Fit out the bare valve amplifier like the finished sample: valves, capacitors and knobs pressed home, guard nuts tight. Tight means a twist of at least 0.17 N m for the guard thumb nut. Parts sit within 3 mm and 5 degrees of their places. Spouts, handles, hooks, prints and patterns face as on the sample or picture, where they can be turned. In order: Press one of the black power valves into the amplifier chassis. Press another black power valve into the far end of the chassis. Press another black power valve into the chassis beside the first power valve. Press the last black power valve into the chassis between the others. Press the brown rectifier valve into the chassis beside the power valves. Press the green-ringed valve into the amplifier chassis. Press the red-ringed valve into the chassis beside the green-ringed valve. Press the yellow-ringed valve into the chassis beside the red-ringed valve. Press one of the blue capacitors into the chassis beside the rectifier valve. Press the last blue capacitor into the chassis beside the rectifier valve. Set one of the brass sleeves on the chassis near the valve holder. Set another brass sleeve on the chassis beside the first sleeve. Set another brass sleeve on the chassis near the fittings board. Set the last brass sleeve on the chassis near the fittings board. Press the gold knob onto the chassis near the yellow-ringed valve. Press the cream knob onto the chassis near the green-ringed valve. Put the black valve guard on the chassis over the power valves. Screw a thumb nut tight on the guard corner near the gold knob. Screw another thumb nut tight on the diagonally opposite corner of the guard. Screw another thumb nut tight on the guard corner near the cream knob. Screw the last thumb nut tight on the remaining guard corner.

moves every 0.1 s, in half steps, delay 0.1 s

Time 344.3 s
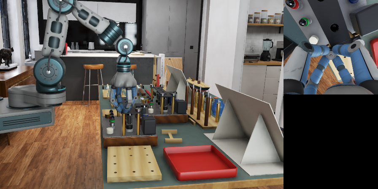C513 R482574520500600500540500408017t500483656i518500657m500518657r482500657e424468507

R500498500500564500500t500521488r532500477
R500498500500526500500
hold
hold
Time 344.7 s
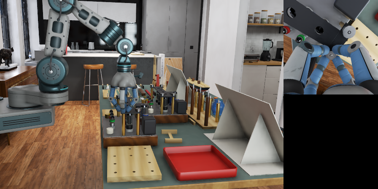C513 R482574520500600500495500400017t500483656i518500657m500518657r482500657e424468509

Rt500516492i475500485m500474485r525500485
Rt500506498i491500496m500491496r509500496
Rt500499500i501500500m500501500r499500500
R500498500t500497500i503500500m500503500r497500500
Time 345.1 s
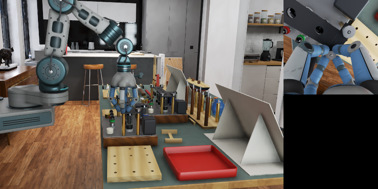C513 R482574520500600500495500400019t500482657i519500657m500519657r481500657e424468509

Rt500495499i505500499m500505499r495500499
Rt500493500i507500500m500507500r493500500
Rm500505500
hold
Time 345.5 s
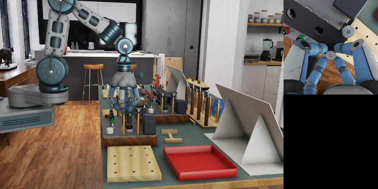C513 R482574520500600500494500400031t500475657i525500657m500525657r475500657e424468509

Ri501500500
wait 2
R500472502t500499500i501500500m500501500r499500500
R500444510500496500500
R497438538500486500500e473496500
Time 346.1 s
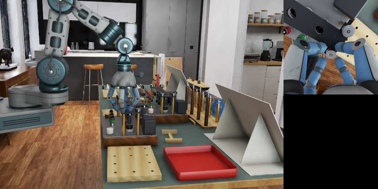C513 R482572520500600500494500400035t500473657i527500657m500527657r473500657e423467509

R496452567500476500500t500499500e487498509
R497472590500468500500e503500523
R494490603500462500500e514502534
R492502609500462502500e523502541
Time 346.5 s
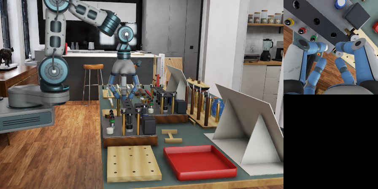C513 R482562532500600500509500400037t500472657i528500657m500528657r472500657e419467511

R493508607500462500500
R493510605500462500500
R493510607502460500500
R493510607502462500500
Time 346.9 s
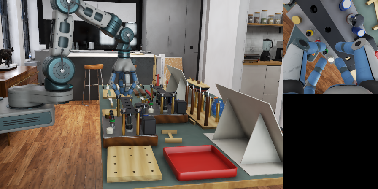C513 R480563555500600499537499407037t500472657i528500657m500528657r472500657e425468521

R495510606502462500500
R495510606500462500500
R493510605500462498500
R493510607502462499500
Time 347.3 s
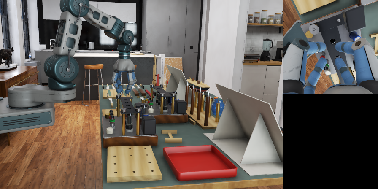C513 R479565578499600499562500421037t500472657i528500657m500528657r472500657e431469534

R493510605502462500500
R493510605500462500500
R493510605500460498500
R493510605502462499500
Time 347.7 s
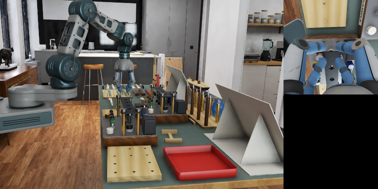C513 R478567600499600499581500442037t500472657i528500657m500528657r472500657e435473550

R493510605502462500500
R493510605500462500500
R493510607500462498500e510544578
R493516607502462499500
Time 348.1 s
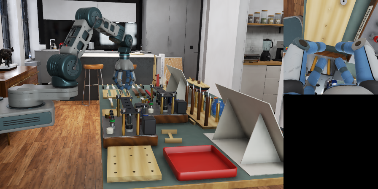C513 R476569623499600499594500467037t500472657i528500657m500528657r472500657e438480567

R494528603502462500500
R496550596500466500500
R495572581500470498500
R497590557502478499500
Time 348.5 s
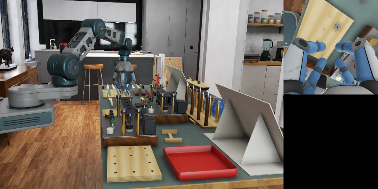C513 R475576645499600499600501494037t500472657i528500657m500528657r472500657e440492585

R498600533502486499500
R501592515
R501572504
R502538499
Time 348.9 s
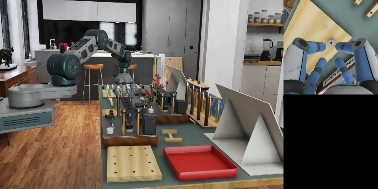C513 R474595654500600499600500506037t500472657i528500657m500528657r472500657e442504596

hold
R500500498
hold
R500504498
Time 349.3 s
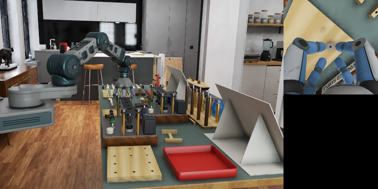C513 R474600654500600500600500506037t500472657i528500657m500528657r472500657e442506596

R500524498
R500546498
R500552498
R500544500
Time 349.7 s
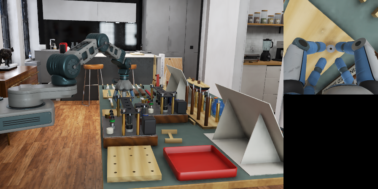C513 R474605653500600500600500505037t500472657i528500657m500528657r472500657e443508597

R498524500
hold
R500500500
hold
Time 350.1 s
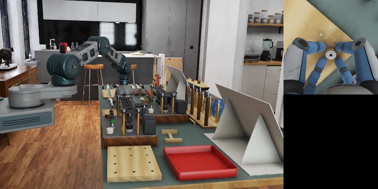C513 R474611653500600500600500505037t500472657i528500657m500528657r472500657e443511599

Rt500504500i495500500m500496500r505500500
hold
Rt500504500i495500500m500496500r505500500
Rt500504500i495500500m500495500r505500500
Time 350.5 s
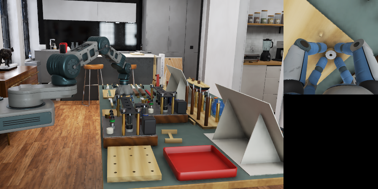C513 R474611653500600500600500505031t500475657i524500657m500525657r476500657e443511599

Rt500504500i495500500r505500500
Rt500504500i495500500m500495500r505500500
Rt500504500i495500500m500495500r505500500
Rt500500501i500500499m500495500r500500499
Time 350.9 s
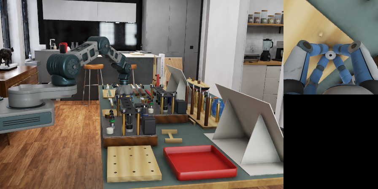C513 R474611653500600500600500505022t500480657i520500658m500520657r480500658e443511598

Rt500504498i492500496m500493497r508500496
Rt500513493i479500488m500481489r521500488
R500500500t500521488i468500480m500470480r532500480
Rt500522486i466500477m500468477r534500477
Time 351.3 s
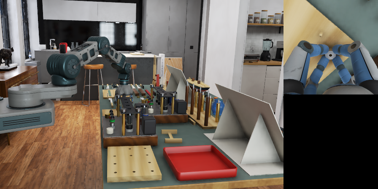C513 R474611653500600500600500505018t500481657i518500657m500518657r482500657e443511598

Rt500521487m500468478
Rr533500478
hold
hold
R502472490500492500500
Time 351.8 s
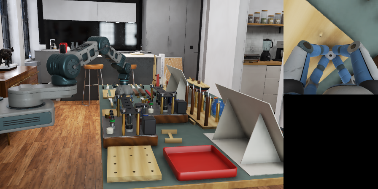C513 R474611653500600500600500505017t500482656i518500657m500517657r482500657e443511599

R505446479500484500500e500464465
R507434461502476500500
R511440447500468502500
R512446441500462502500
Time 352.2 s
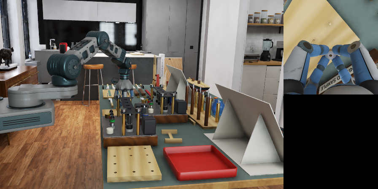C513 R475601648500600501598500519017t500482656i518500657m500517657r482500657e444504593

R512452441500462500500
R513456439500462500500
R512460441498462500500
R512462441498462501500
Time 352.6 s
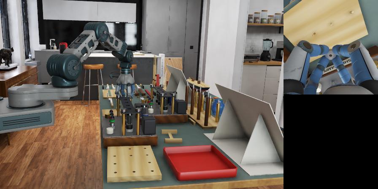C513 R478591635500600501589499546017t500482656i518500657m500517657r482500657e444494581

R512460441498464501500
R513460439500464500500
R512460441500462500500
R512460441498462500500
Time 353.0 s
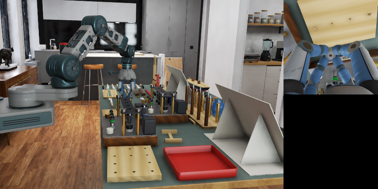C513 R481582622500600501573499568017t500482656i518500657m500517657r482500657e444487569

R512462441498462501500
R512462441500462502500
R512462441500462500500
R512464441498462500500
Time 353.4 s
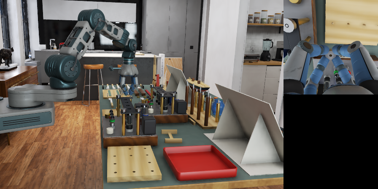C513 R483574610500600501551500586017t500482656i518500657m500517657r482500657e443481558

R512466441498462500500
R512470441500462500500
R512478443500464500500
R509496453500470500500
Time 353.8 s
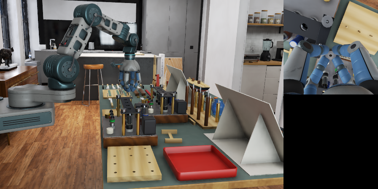C513 R486567597500600501525499597017t500482656i518500657m500517657r482500657e440477548

R506512466498470501500t500520489m500468477
R504512482498442500500
R501506494498410500500
R500500498500392500500e504510493
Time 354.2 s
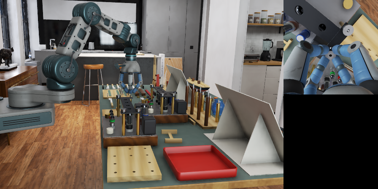C513 R487569591500600500489500599017t500482656i518500657m500517657r482500657e440476543

R500500500500388500500
R500500500500388500500
R500498502500388500500
R500500502500388500500
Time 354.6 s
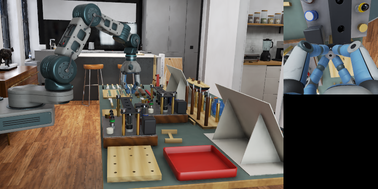C513 R487569591500600500420500560017t500482656i518500657m500517657r482500657e441478542

R500500498500388500500
R500500500500388500500
R500500500500394498500
R500500500500432498500
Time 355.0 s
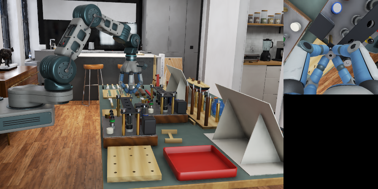C513 R487569591500600500401500483017t500482656i518500657m500517657r482500657e441478541

hold
hold
R500498500500500500500
R500498500
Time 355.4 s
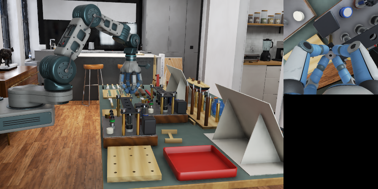C513 R487569591500600500407500463017t500482656i518500657m500517657r482500657e441478541

hold
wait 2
R498504501
R498510501
R498510501
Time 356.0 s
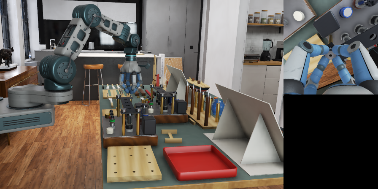C513 R487569591500600500407500463017t500482656i518500657m500517657r482500657e441478541

R500508500
R500508500i467499478m500467477r533499478
R500510500
R500510500
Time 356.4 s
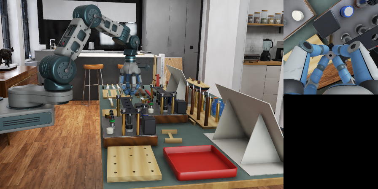C513 R487571591500600500407500463017t500482656i518500657m500517657r482500657e441479542

R500512500
R500512500
R500510500
hold
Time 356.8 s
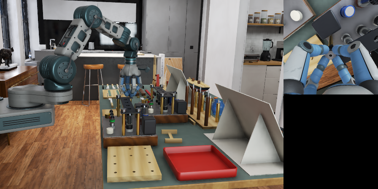C513 R487573591500600500407500463017t500482656i518500657m500517657r482500657e442480542

R500502500i467499478m500467476r533499478
Ri467499478r533499478
Ri467499478r533499478
R500502500500506500500i467499478r533499478
R500502500500544500500i467499478r533499478
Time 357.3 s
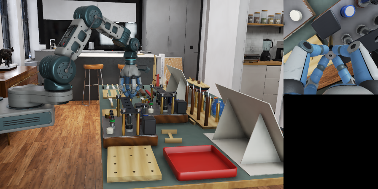C513 R486574591500600500407500464017t500482656i518500657m500517657r482500657e442480543

R500502500500584500500i467498478r533498478e500504498
R500502500500606500500i467498478r533498478
R500502500500610500500t500520489i467498478r533498478
R500502500500610500500i467498478r533498478
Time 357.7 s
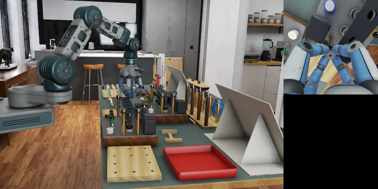C513 R486574591500600500403500523017t500482656i518500657m500517657r482500657e442480542

R500502500500610500500i467498478r533498478
R500502500500610500500i467498478r533498478
R500502500500608500500i467498478r533498478
R500502500500608500500i467498478r533498478
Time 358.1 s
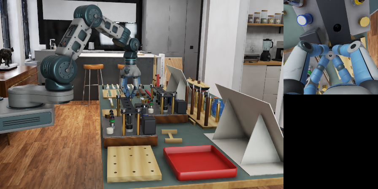C513 R487574592500600500448500586017t500482656i518500657m500517657r482500657e442479543

R498502500500610502500i467498478r533498478
R498502500500610502500i467498478r533498478e502500500
R498502500500608500500i467498478r533498478
R498502500500608500500i467498478r533498478
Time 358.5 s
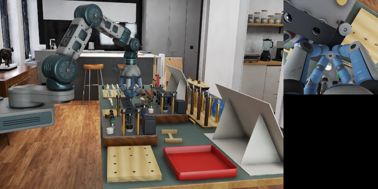C513 R487574592500600500526500597017t500482656i518500657m500517657r482500657e442478544

R500502500500608500500i467498478r533498478
R500502500500608502500i467498478r533498478
R498502500500608500500i467498478r533498478
R498502500500610500500i467498478r533498478
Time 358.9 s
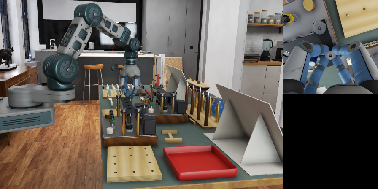C513 R487574592500600500587500550017t500482656i518500657m500517657r482500657e442477545

R498502500500610500500i467498478r533498478
R500502500502608500500i467498478r533498478e502500500
R500502500502608500500i467498478r533498478
R500500500500608500500i467498478r533498478
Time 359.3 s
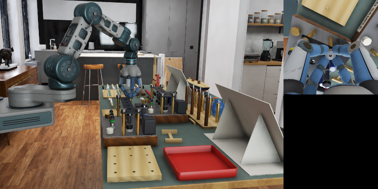C513 R487574591500600500596500472017t500482656i518500657m500517657r482500657e441476546

R500502502500608502500i467498478r533498478
R498502500500608500500i467498478r533498478
R498500500500608500500i467498478r533498478
R500500500500610500500i467498478r533498478
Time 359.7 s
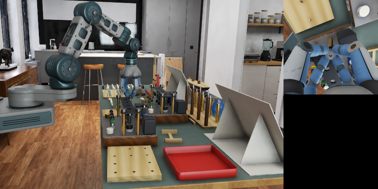C513 R487574591500600500548500412017t500482656i518500657m500517657r482500657e441475547

R500502500500610500500i467498478r533498478e498500501
R500500500500608500500i467497478r533497478
R500500500500602500500i467497478r533497478
R500502500500566500500i467497478r533497478
